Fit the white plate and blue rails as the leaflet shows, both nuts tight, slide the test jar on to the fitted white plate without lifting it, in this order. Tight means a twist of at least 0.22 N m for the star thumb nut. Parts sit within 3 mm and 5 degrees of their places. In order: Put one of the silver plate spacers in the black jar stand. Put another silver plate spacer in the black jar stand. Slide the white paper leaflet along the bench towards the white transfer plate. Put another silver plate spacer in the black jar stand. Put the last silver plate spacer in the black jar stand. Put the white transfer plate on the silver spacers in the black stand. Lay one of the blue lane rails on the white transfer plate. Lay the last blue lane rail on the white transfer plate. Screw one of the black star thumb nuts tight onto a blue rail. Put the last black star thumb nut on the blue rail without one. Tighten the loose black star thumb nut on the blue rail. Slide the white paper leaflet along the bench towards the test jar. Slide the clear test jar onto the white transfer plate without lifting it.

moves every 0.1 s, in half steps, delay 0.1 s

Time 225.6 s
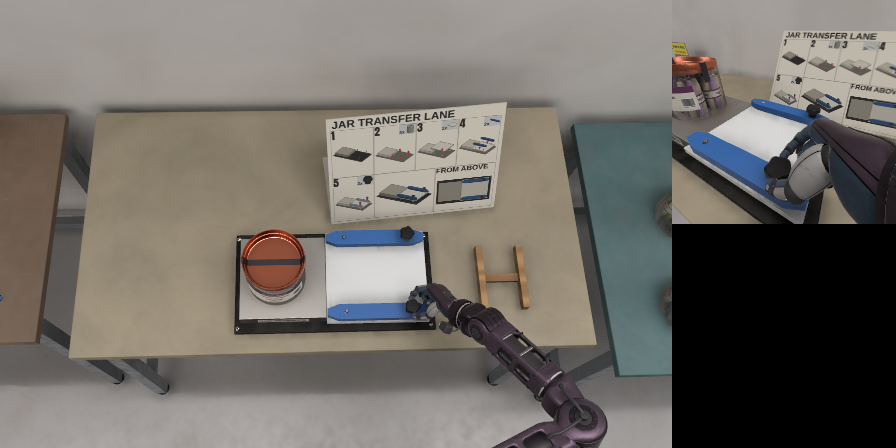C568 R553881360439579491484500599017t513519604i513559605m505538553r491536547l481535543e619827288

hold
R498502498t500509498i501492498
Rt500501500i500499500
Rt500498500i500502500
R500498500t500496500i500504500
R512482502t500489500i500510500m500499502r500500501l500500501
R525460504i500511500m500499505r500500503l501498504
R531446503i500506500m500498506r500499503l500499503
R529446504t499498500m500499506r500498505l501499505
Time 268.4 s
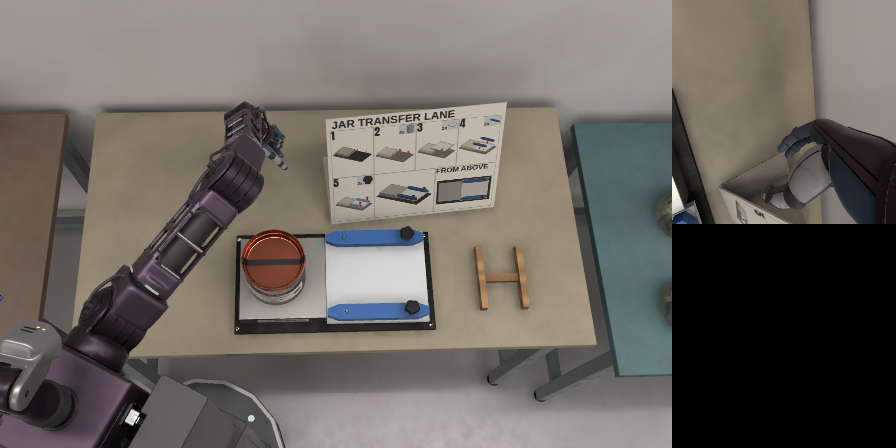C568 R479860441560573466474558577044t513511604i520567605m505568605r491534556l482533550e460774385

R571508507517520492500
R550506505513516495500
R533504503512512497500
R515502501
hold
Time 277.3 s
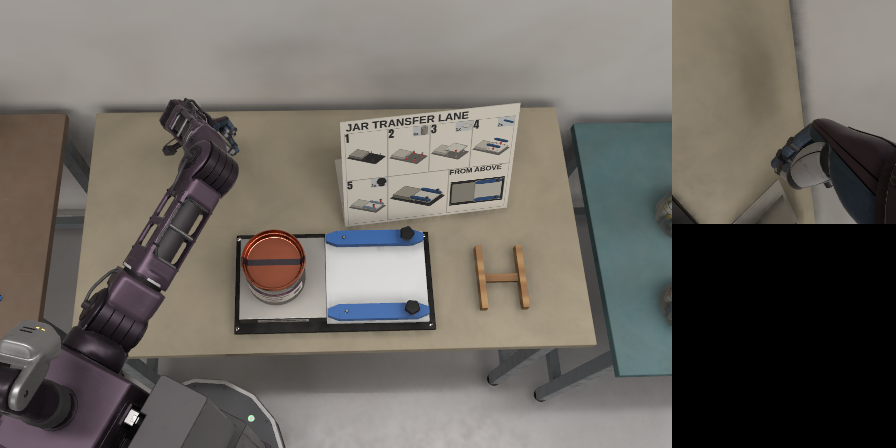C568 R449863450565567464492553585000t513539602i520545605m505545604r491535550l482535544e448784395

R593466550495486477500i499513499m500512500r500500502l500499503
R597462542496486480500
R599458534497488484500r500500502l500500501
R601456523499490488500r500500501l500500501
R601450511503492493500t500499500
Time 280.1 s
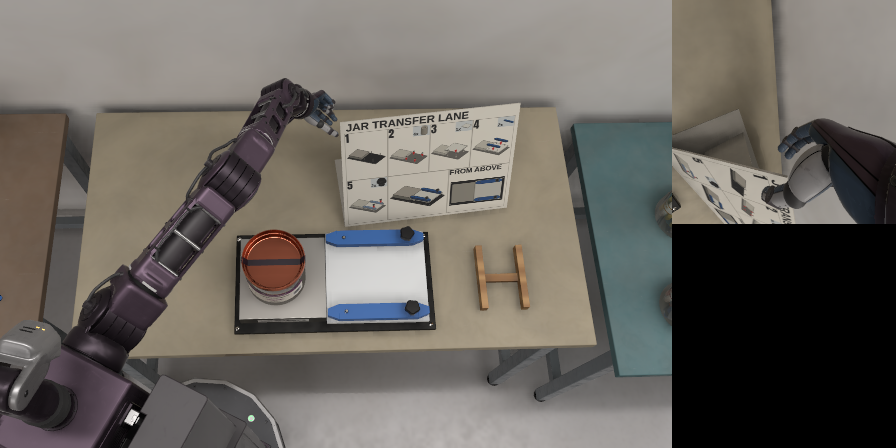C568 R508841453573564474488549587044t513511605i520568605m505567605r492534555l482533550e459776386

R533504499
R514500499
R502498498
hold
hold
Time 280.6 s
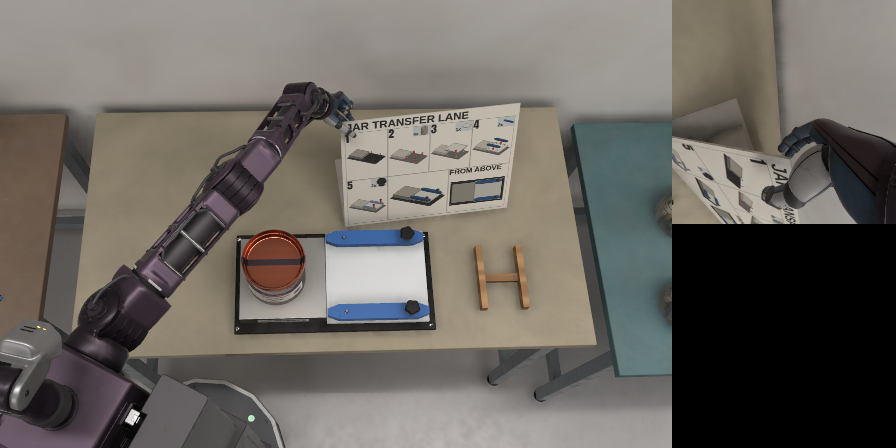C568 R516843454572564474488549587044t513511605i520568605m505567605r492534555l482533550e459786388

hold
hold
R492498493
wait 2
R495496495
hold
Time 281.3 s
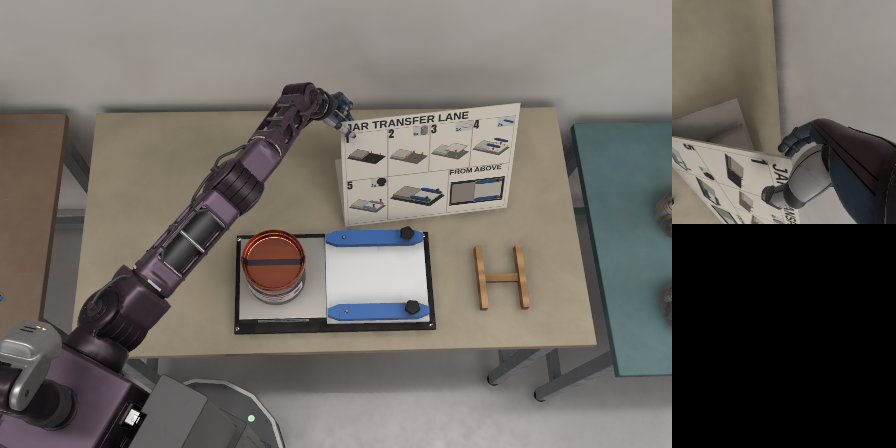C568 R516843454572564474488549587044t513511605i520568605m505567605r492534555l482533550e460785388

hold
Rt500505500i500495500m500495500
hold
Rt500505500i500495500m500495500
Rt500505500i500495500m500495500
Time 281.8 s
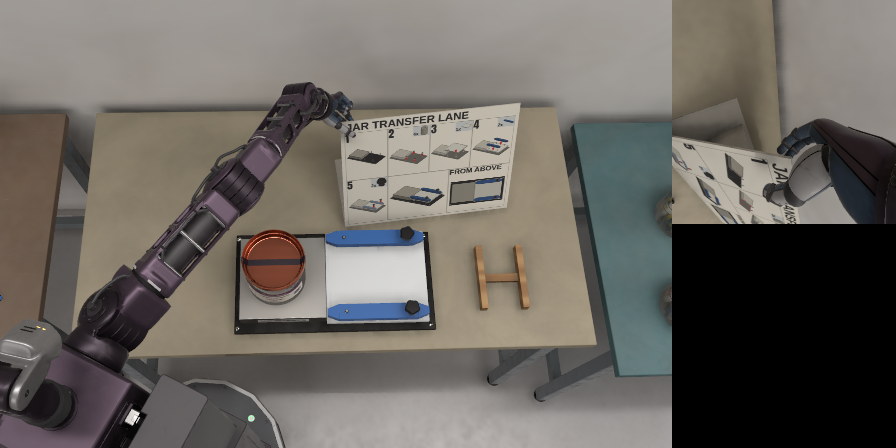C568 R516843454572564474488549587037t513515605i520564605m505563605r492534555l482533550e460785388

R495498497t500504500i500495500m500495500
Rt500504500i500495500m500495500
Rt500505500i500495500m500495500
Rt500505500i500495500m500495500
Rt500505500i500495500m500495500
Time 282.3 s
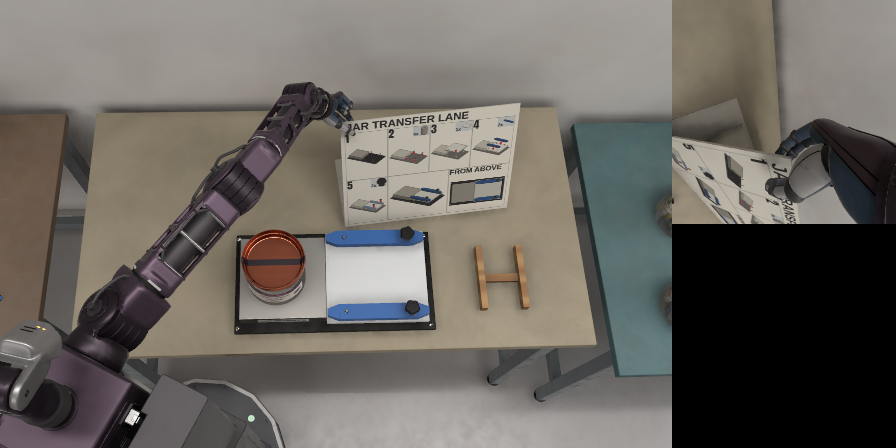C568 R516843454572564474488548587024t513521605i520557605m505556605r492534555l482533550e460785388

Rt500505500i500494500m500495500
Rt500505500i500494500m500494500
Rt500505500i500494500m500494500
Rt500505500i500494500m500494500
Rt500506500i500494500m500494500
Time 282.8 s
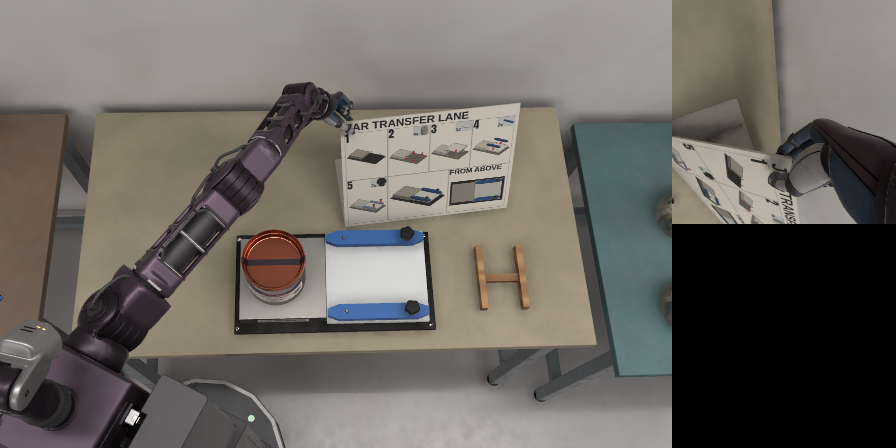C568 R516843454572564474488548587010t513527605i520549606m505549606r492534555l482533550e460785388

Rt500506500i500494500m500495500
Rt500506499m500499499
Rt500507497i499496498m500496497
Rt502521491i497490495m499490494r500500498l500500498
R485498495t504531482i495484491m498484490
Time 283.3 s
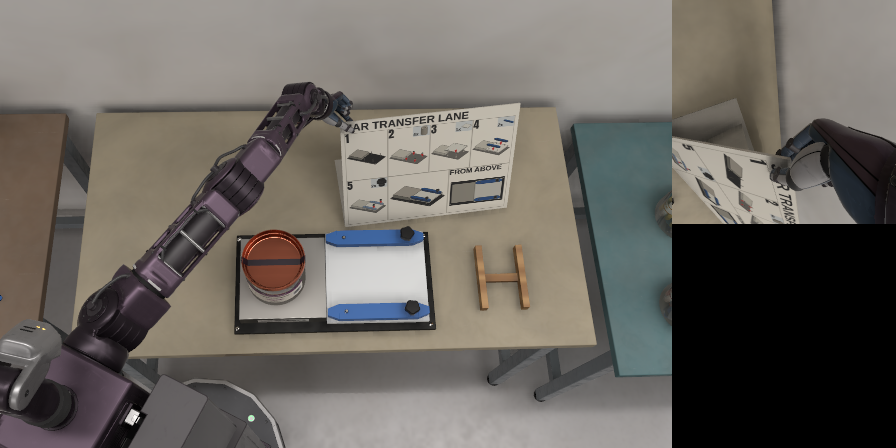C568 R516843454572564474488549587000t513532605i520544606m505544605r492534555l482533550e460785388

R464498495t505534480i495482491m498483490r500500498l501500498
R438496497r500500498l501501498
R414496498r500500498
R402496499500502500500r500500498l500500498
R398498500r500500498l500500498
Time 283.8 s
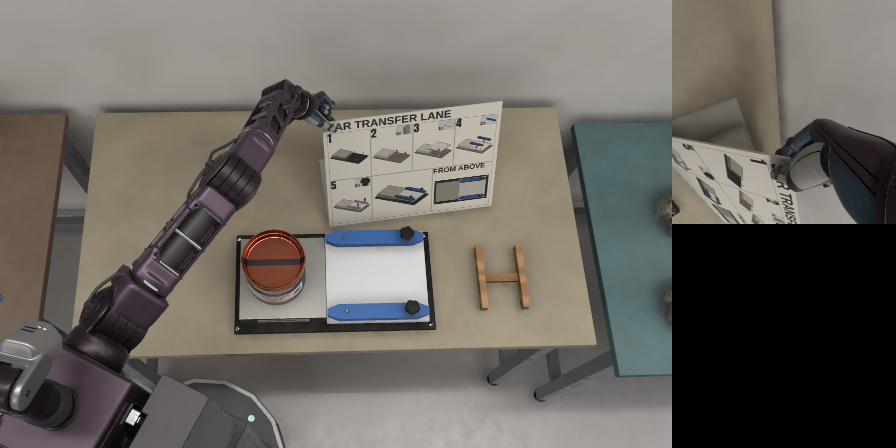C568 R503843454572564474488549587000t513534604i520543605m506543605r492534552l483534547e459777387

R398498500500502500500
R396498500500502500500r500500498l500500498
R396496502
R398498502500502500500r500501498l500501498
R398498500
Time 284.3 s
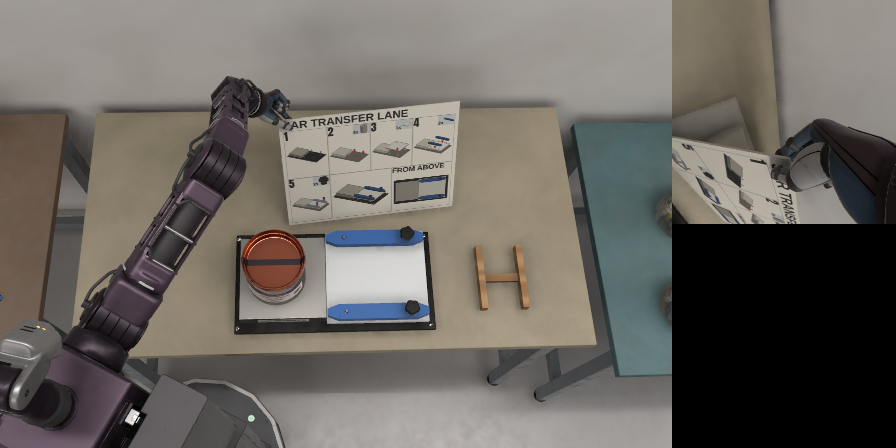C568 R478842455572564473489548587000t513534604i520543605m506543605r492534549l482533544e453768388

R398498500500502500500
R398498500
R400498501r500501499l500501500
R404498500498502500500e472522522
R414498500e472524522
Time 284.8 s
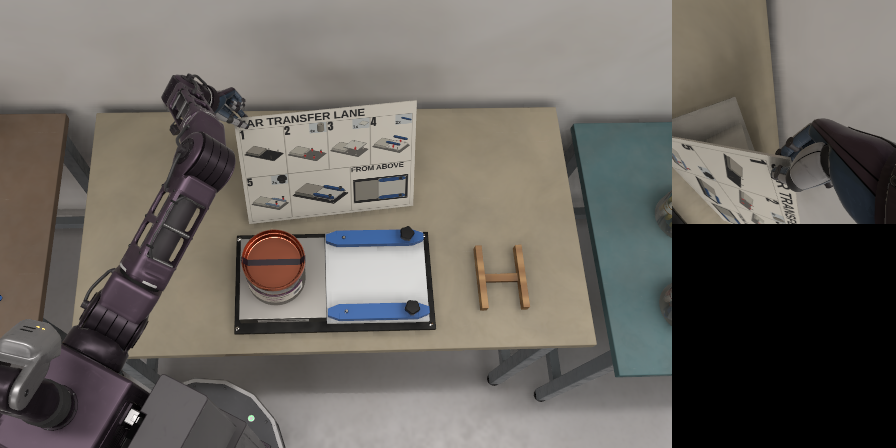C568 R453842455572564473490548587000t513534604i520543605m506543605r492536548l482535543e448770392

R430498499500502500500e475518518
R447498499e477512515
R467498499e480504511
hold
R495498497
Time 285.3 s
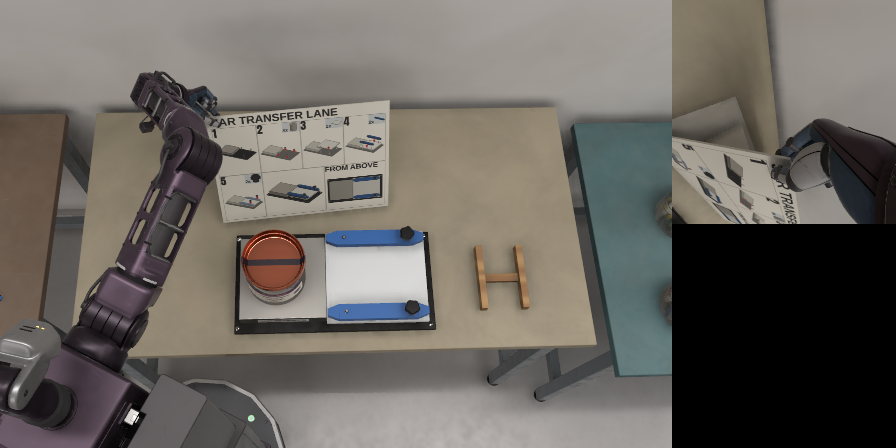C568 R440842456572564472491548587000t513534604i520543605m506543605r492536547l482535543e442772396

hold
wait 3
R502500498
hold
hold
R500498498
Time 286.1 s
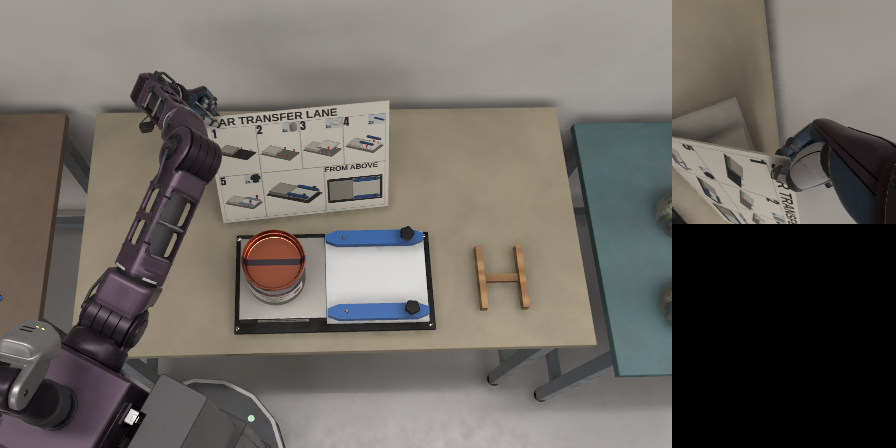C568 R440843456571564472491548587000t513534604i520543605m506543605r492536547l482535543e442772396

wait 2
R500500498t503518492i497491496m499491495
Rt499500500i500499500m500499500
Rt500498500i500502500m500502500
R495498497t500496500i500504500m500504500e492496502
R487496497500504508500t500491499i501513500m500511499r500500501l500500501e491496504
R475492497498510517500t500477499i500523499m499519499r500499504l500498504e496500501
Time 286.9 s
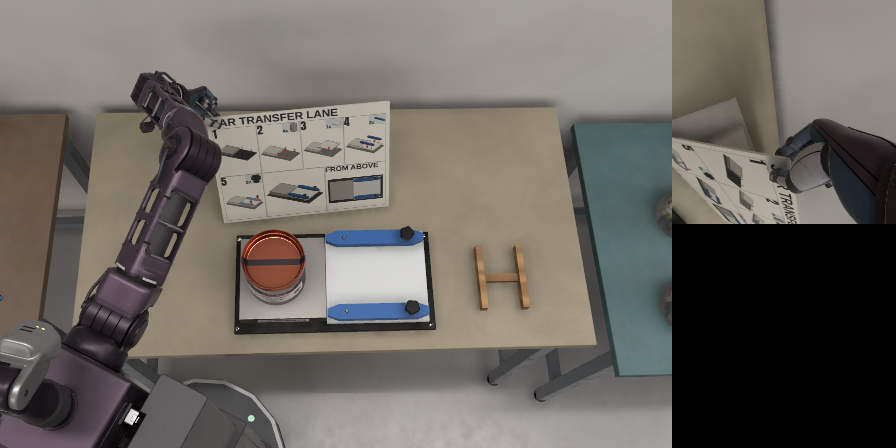C568 R440843456571564472491548587003t513530605i521545606m506545605r492536547l482535543e441772396

R469490499498514527500t500469500i500527500m499529500r500499503l500499503
R469490499497518531500t500472501i500529500m499530501r500498505l501498505
R471492498497520533500t500481500i499518500m500522500r500499504
R471492496497518533500i499511499r500499504
R466492493499510533500
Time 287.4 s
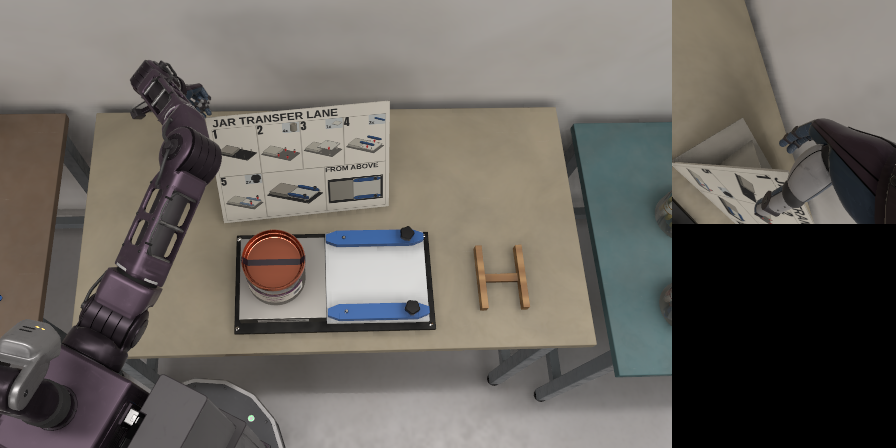C568 R433841456552577462492549587072t513497605i521581606m506581606r492534553l482533548e442772396

R459490488504500530500l500500501
R455490481511486520500
R454492477517474511500
R451494474519466504500
R451498474519466504500
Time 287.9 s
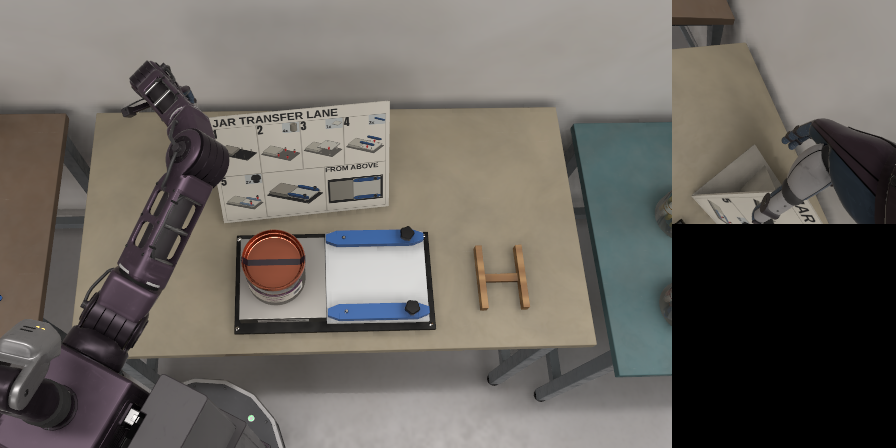C568 R422840453537588469478541588079t513494605i520584605m506585605r492534555l482533550e446768393

R451502474519466504500
R449504474521466504500
R447506475521466504500
R447510475521468504500
R447516475523468503500
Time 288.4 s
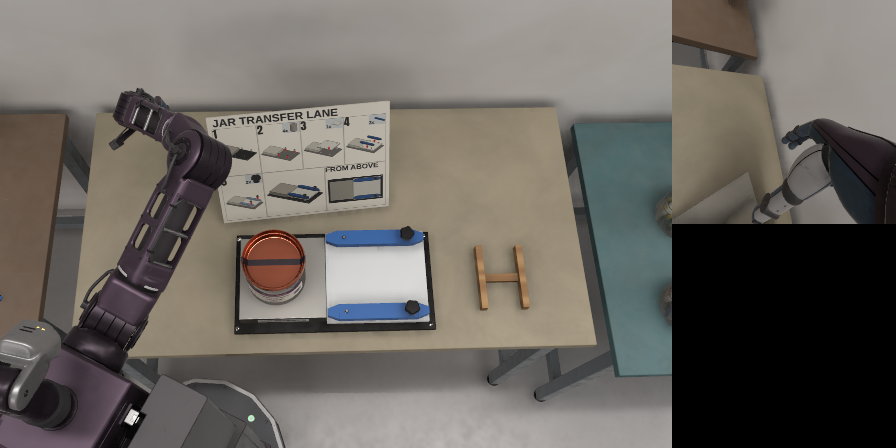C568 R410841448540592496451525584079t513494605i520584605m506585605r492534555l482533550e448762389

R448518476523470501500
R452520478521474502500
R459520482518478500500
R468516486515484501500
R477512491510488500500
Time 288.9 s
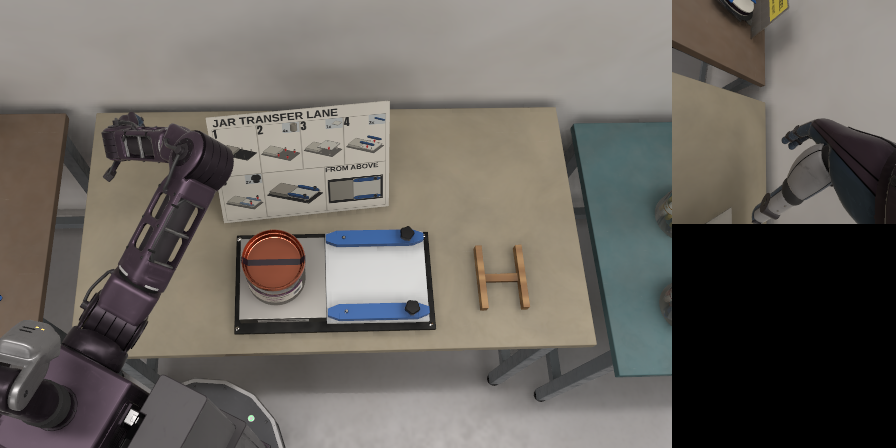C568 R399845444536590522432509572079t513494605i520584605m506585605r492534555l482533550e448765390

R486506493506494501500
hold
hold
R500500498
hold
B499502497
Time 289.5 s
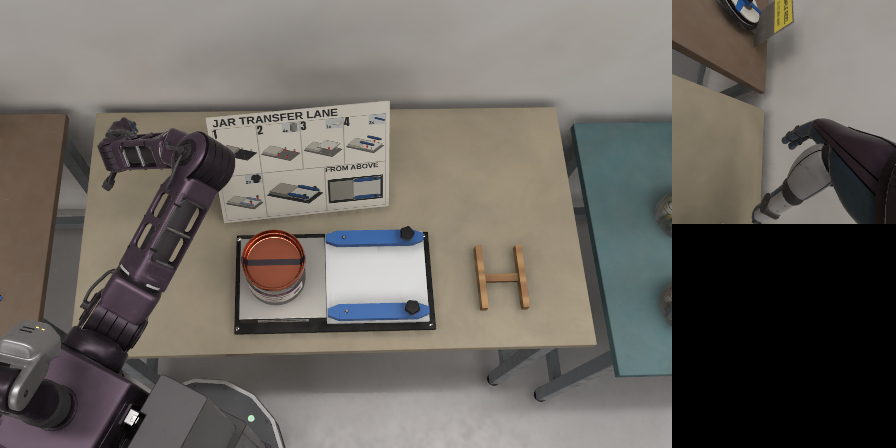C568 R396847443535589529428506569079t513494605i520584605m506585605r492534555l482533550e448768391

B498508488
B497517476
B495526463
B493534451
B492540442
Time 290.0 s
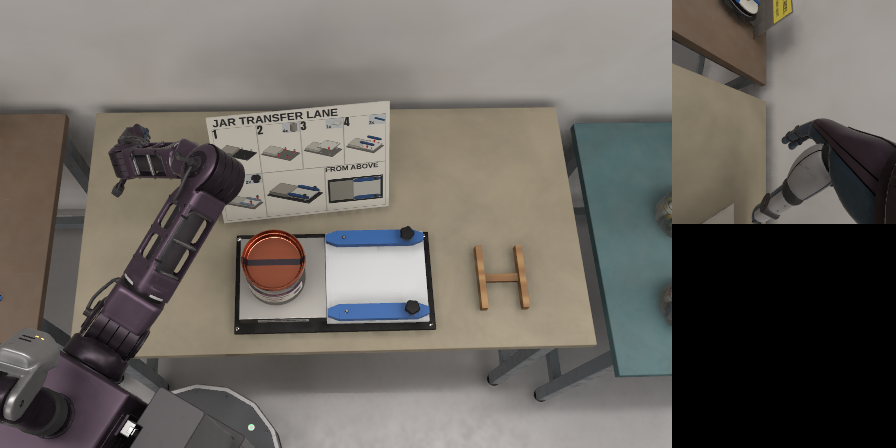C568 R405847437537589526433506574079t513494605i520584605m506585605r492534555l482533550e454768382

B492545435
B492549429
B492552426
B491552425
B491550427
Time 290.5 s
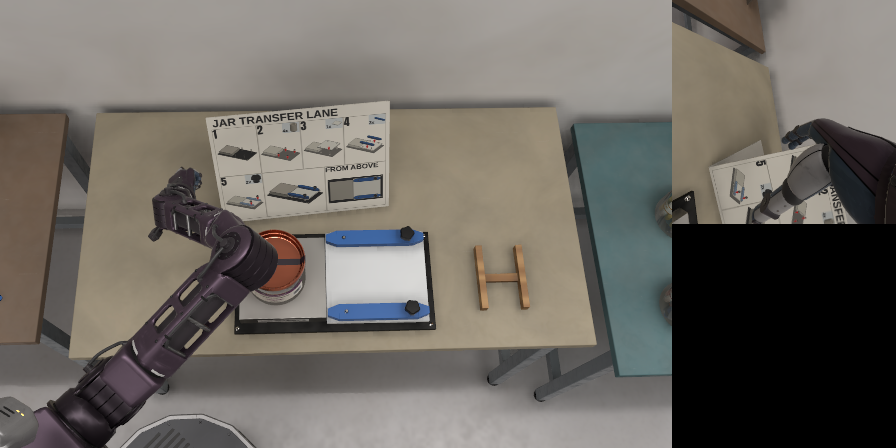C568 R435847409542589516454506588079t513494605i520584605m506585605r492534555l482533550e469768343

B492548430
B493543438
B493538445
B494531455
B496523468
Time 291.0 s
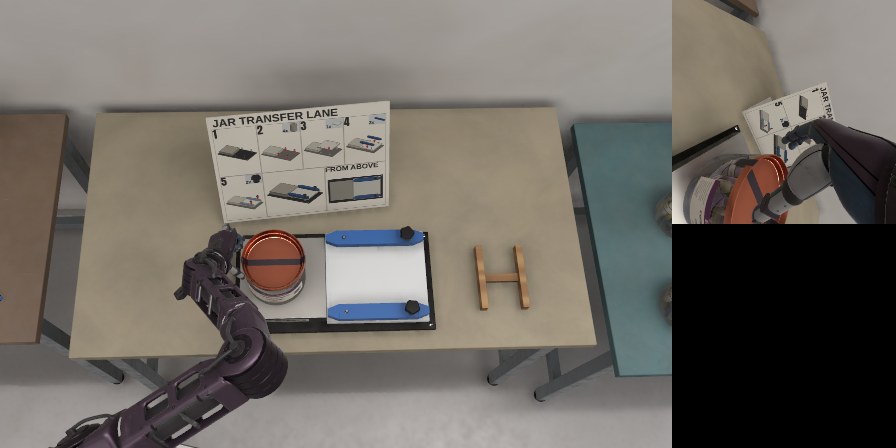C568 R457847375544589505477505597079t513494605i520584605m506585605r492534555l482533550e473768303

B497514480
hold
hold
R497504503 B500500500
R478512504504494495500
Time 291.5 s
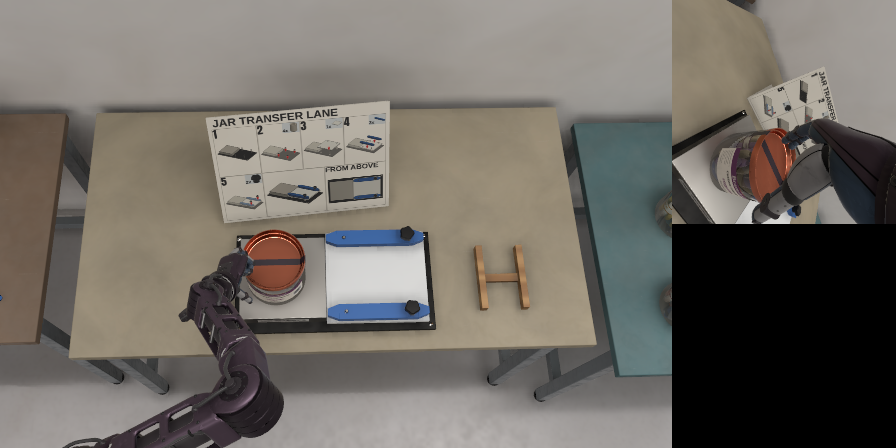C568 R461847365545589502484506599079t513494605i520584605m506585605r492534555l482533550e473768292

R456522504512486489500
R445538511516480485500
R450552518517478480500
R455568522518480476500
R459578520519482472500
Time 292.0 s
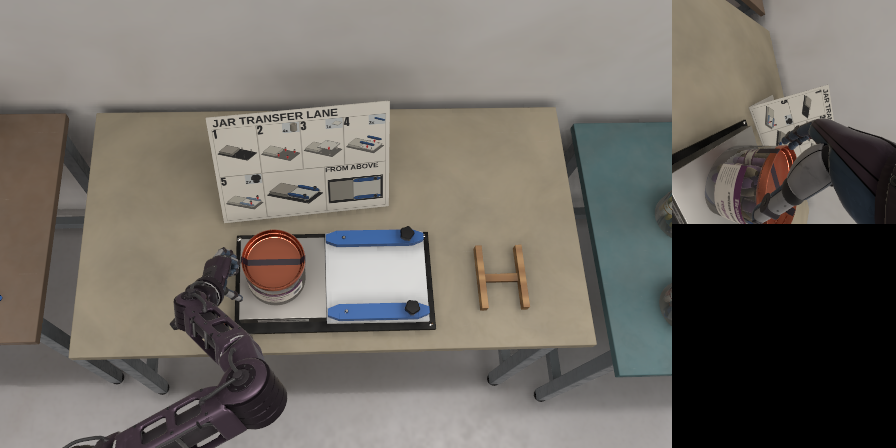C568 R453854368552584516473499596079t513494605i520584605m506585605r492534555l482533550e473778296

R469586518516486469500
R478592516512490468500
R492586512507496471500
R502574510503500476500
R509556505501502480500
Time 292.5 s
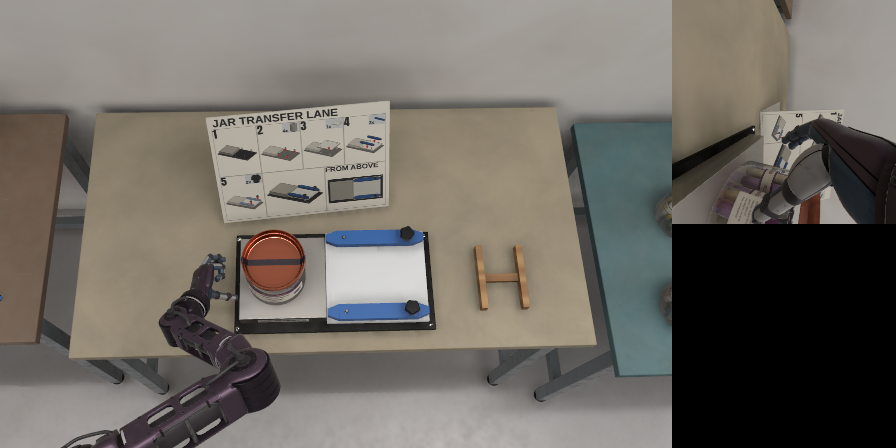C568 R447874373568566531462496592079t513494605i520584605m506585605r492534555l482533550e469803305

R509540502499502486500
R506520500
R501508498500500497500
hold
hold
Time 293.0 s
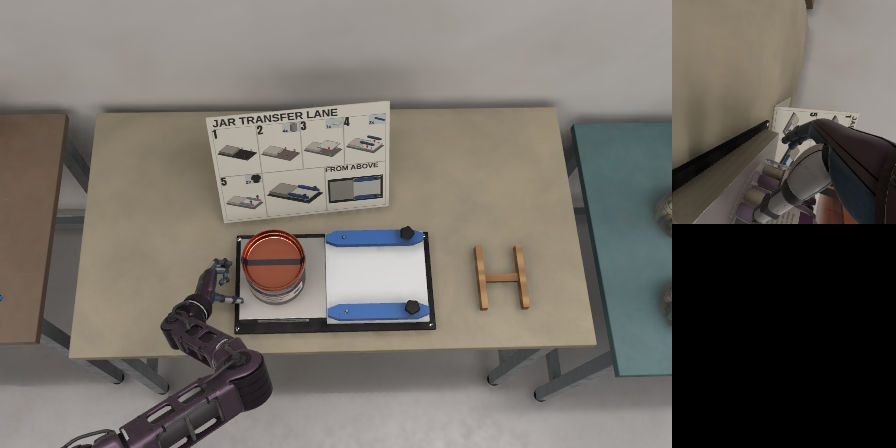C568 R450883374575559530463500593079t513494605i520584605m506585605r492534555l482533550e466812306

hold
R521502500
R544506501502502501500
R560508504500506500500
R562504508500512500500
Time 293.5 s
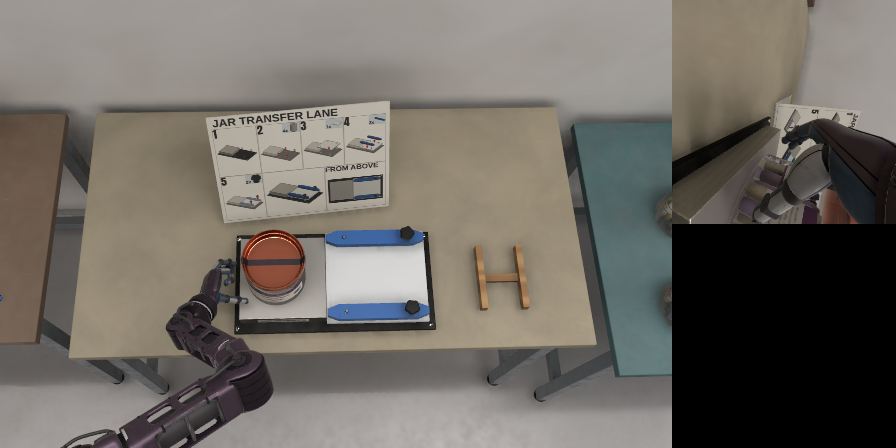C568 R452884374575559530463500593079t513494605i520584605m506585605r492534555l482533550e466811306

R562502511500518500500
R562500517500520500500m499500500
R564498518500522500500
R562498517500524500500
R562498517500524500500
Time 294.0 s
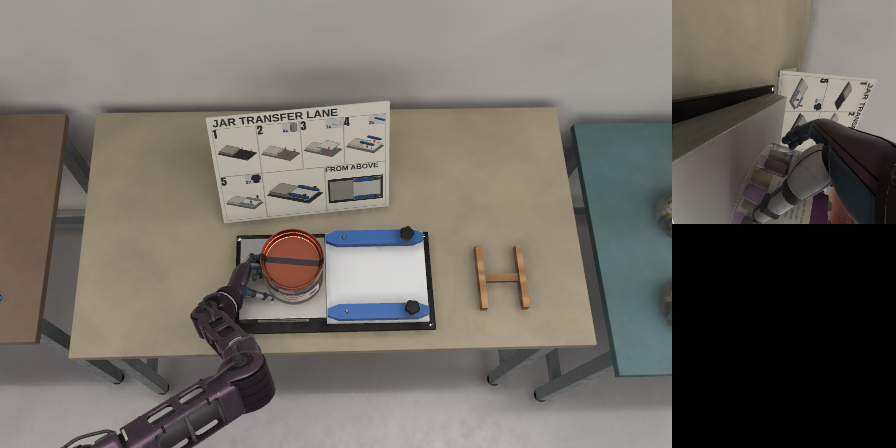C568 R468885377578559520475500597079t513494605i520584605m505585605r492534555l482533550e467810305

R561498516500520500500
R562498511501514498500
R564498505
R565498501
R565498501
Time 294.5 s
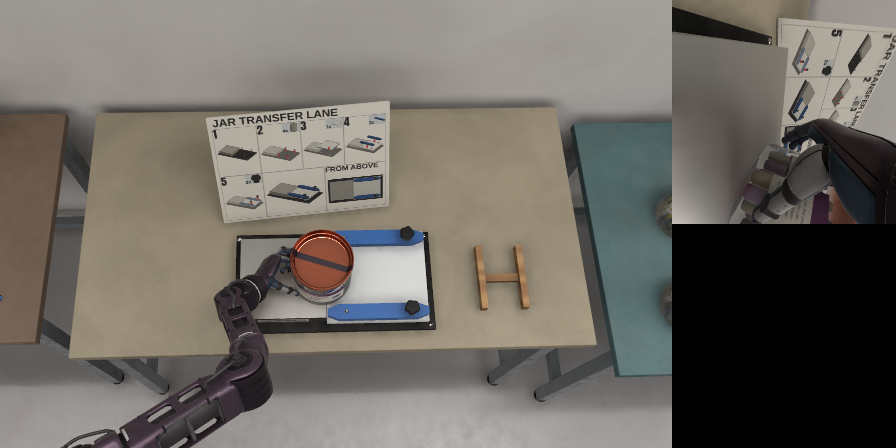C568 R486885380581559507491500600079t513494605i520584605m505585605r492534555l482533550e466812306

R565498501
R564498500
R564498500
R564498500
R562498501
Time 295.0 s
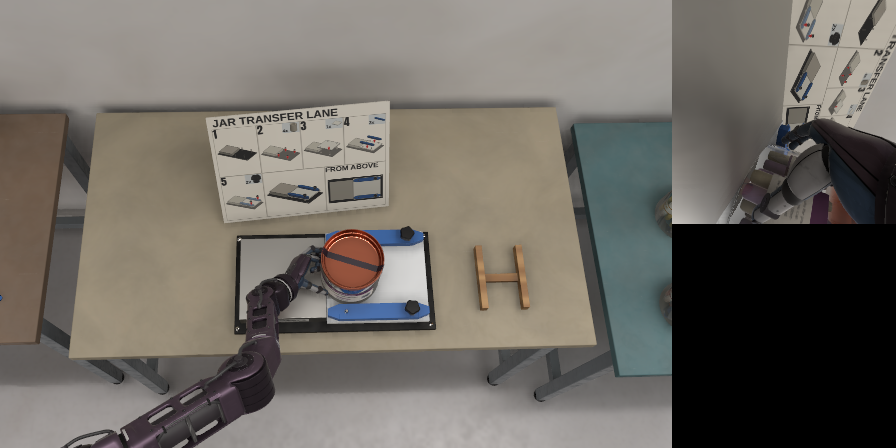C568 R501885380581559507491500600079t513494604i520584605m505585605r492534555l482533550e467812305

R561498500
R548498499
R535496499
R517498499
R504498498
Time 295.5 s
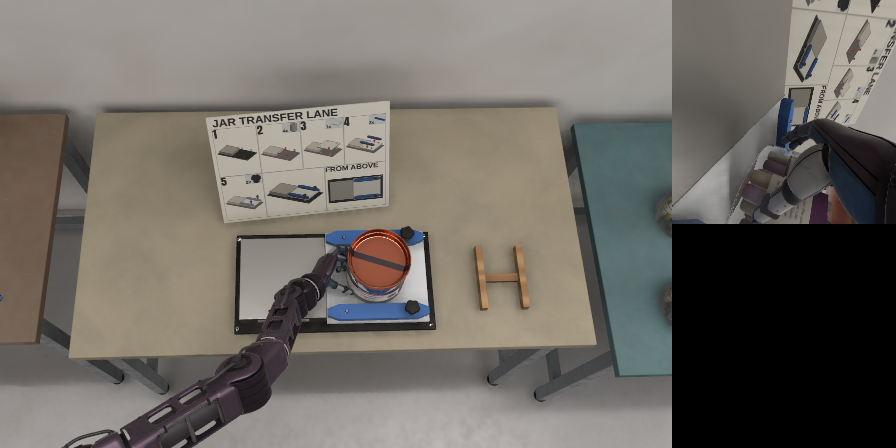C568 R517885381581559507491500600079t513494604i520584605m505585605r492534555l482533550e465816306

hold
hold
hold
R467488498
R436474497
R419452496
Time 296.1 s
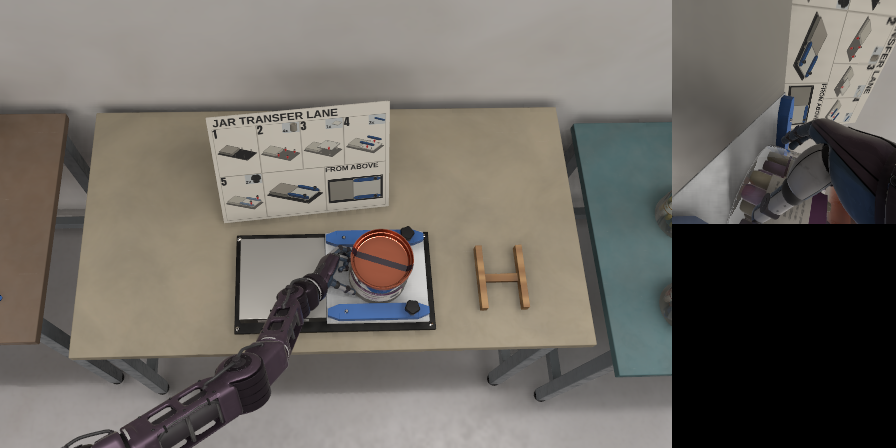C568 R516884381581559507491500600079t513494604i520584605m505585605r492534555l482533550e465815305

R417436494
R427432495
R439438497
R453452499
R466464500
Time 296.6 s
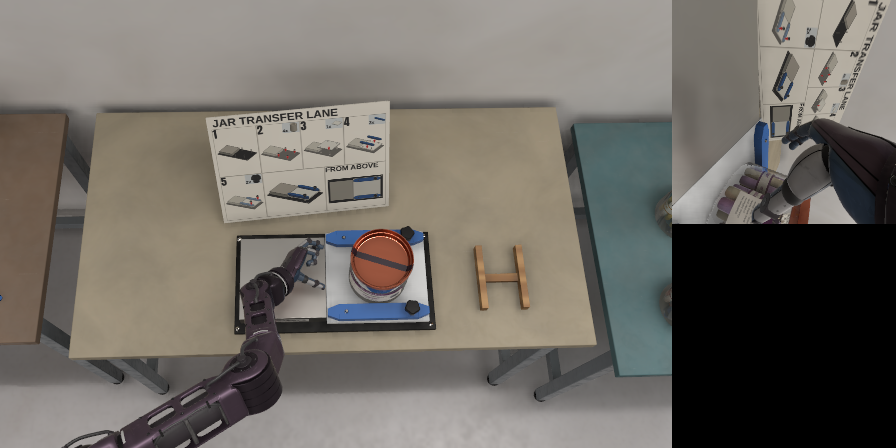C568 R499872380581558507491500600079t513494605i520584605m505585605r492534555l482533550e470799304

R480480499
hold
hold
hold
R498498499
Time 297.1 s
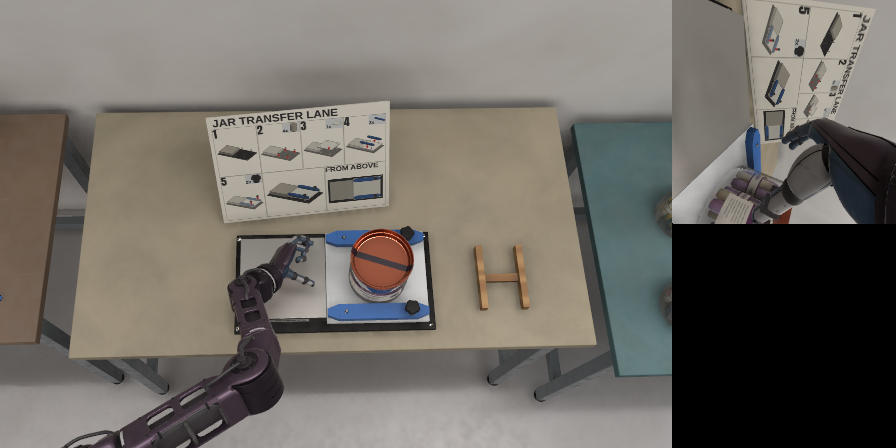C568 R493866380581559507491500600079t513494604i520584605m505585605r492534555l482533550e471795303

hold
hold
hold
hold
hold
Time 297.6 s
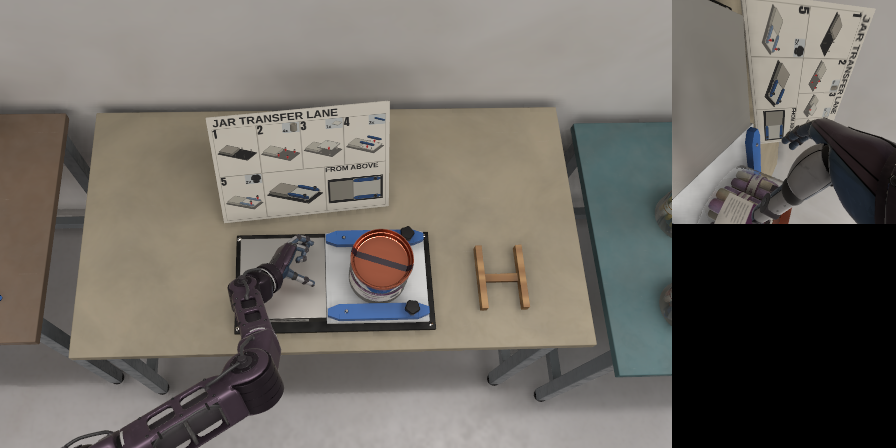C568 R493866380581559507491500600079t513494605i520584605m505585605r492534555l482533550e471795303

hold
hold
hold
hold
hold
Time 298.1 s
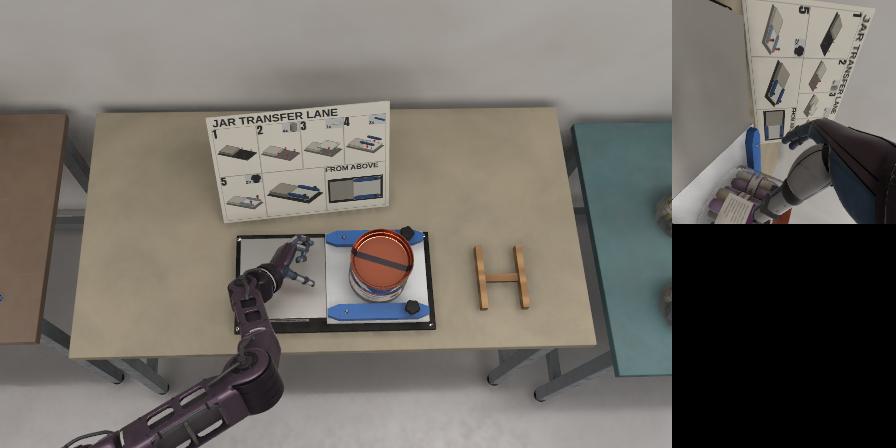C568 R493866380581559507491500600079t513494604i520584605m505585605r492534555l482533550e471795303

done
